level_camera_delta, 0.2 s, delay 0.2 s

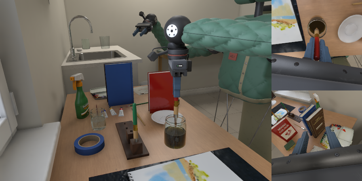R 11 66 1352, -49 43 -76, -84 -1 54, 45. L 132 233 640, 0 100 0, 6 0 100, 13. Base. Camera 439, -1 32 95, 100 4 0

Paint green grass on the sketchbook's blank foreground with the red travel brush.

R500500500 L502418536500493500487 B500500500
